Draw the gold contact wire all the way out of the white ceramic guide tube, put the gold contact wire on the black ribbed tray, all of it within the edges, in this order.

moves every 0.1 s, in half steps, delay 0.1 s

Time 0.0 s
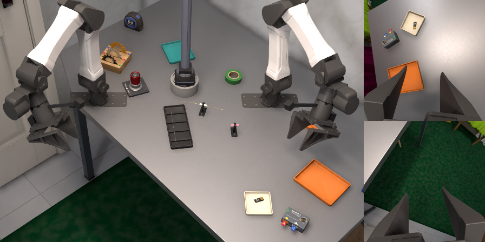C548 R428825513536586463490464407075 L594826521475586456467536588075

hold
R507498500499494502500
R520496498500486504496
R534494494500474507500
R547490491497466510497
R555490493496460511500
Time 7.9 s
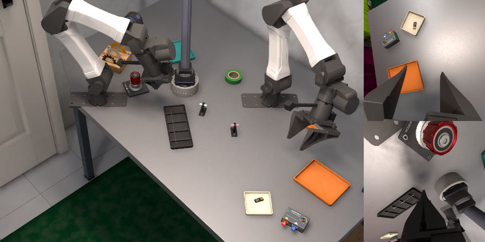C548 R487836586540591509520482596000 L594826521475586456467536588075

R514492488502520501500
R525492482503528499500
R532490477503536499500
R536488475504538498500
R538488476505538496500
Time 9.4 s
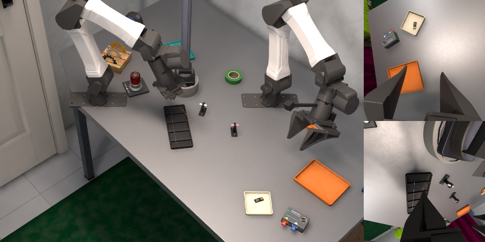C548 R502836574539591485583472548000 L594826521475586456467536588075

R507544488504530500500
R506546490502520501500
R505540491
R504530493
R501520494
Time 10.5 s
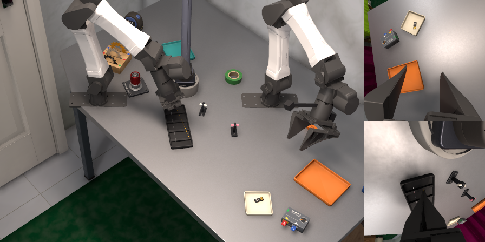C548 R504846572537591481590470531000 L594826521475586456467536588075

R499510495498508499513
hold
hold
hold
R500500496
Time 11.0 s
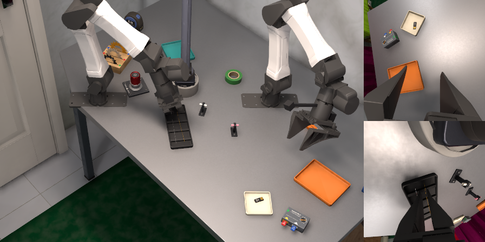C548 R504847572536591479591470527013 L594826521475586456467536588075

R500482496499500497500
R499460497499500497517
R491430499503498495500
R487408502505496491534
R479402504511492490500
R473410507512492491523
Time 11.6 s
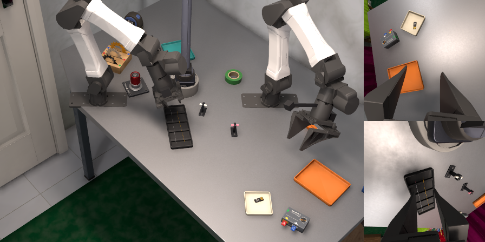C548 R502837572538591481591468528052 L594826521475586456467536588075

R470430508511492493500
R477448507509494496500
R488468505
R495482501502498497500
hold
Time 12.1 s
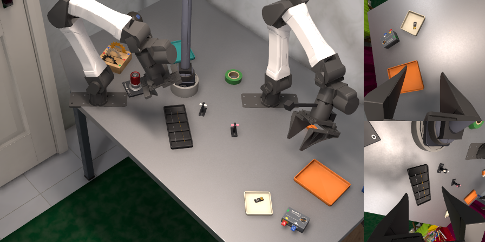C548 R496823573542590490588462529075 L594826521475586456467536588075

hold
hold
hold
hold
hold
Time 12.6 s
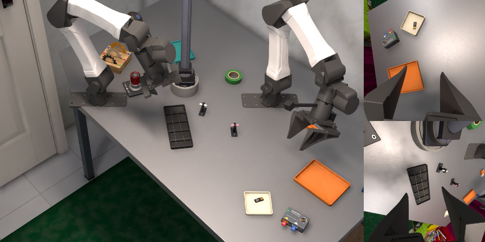C548 R496823573543590491588461529075 L594826521475586456467536588075

hold
hold
hold
hold
hold
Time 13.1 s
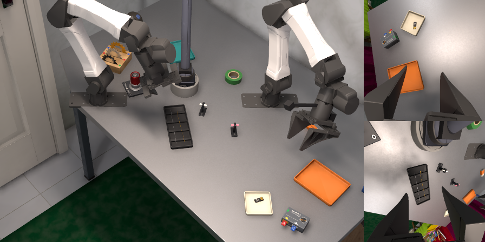C548 R496823573543590491588461529075 L594826521475586456467536588075

done
